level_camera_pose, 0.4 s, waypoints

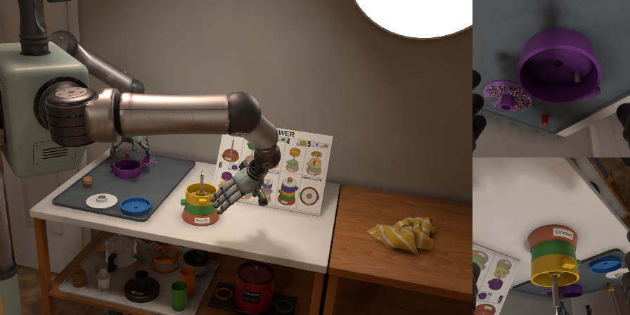R 47 768 1460, -32 84 44, -81 0 -59, 126, tips 0 -75 145, 23 74 147, 0 74 147, -23 74 147. L -375 828 1917, -12 91 40, -96 0 -28, 121, tips 0 70 145, 23 -69 146, 0 -69 147, -23 -69 146. Base. Camera 937, 2 39 92, 100 -6 0
R512692615468584544419500441126t500500500i500500500m500500500r500500500 L406707729488591540404500472121t500500500i500500500m500500500r500500500 B500500500

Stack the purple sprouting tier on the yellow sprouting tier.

L403712731488590541404500472122t500500501m500499500r500499500
